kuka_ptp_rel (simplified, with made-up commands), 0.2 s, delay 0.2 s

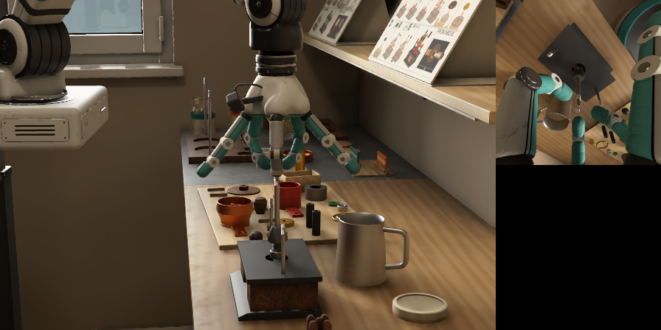R joints 39 32 91 0 56 -127, 515 -365 203, 0 -1 -100, 3 100 -1, 36, tips 0 -27 133, 109 -35 133, 15 21 132, -16 21 133, -113 -37 129. Torso joints 722. Base. Camera 471 -1559 488, 0 97 -22, 100 0 -1

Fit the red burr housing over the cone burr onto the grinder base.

PTP_REL {A1 -0.04, A2 0.20, A3 0.11, A4 0.00, A5 -0.30, A6 0.04}
GRIP(36.7)
SET_torso({t1 18.2})
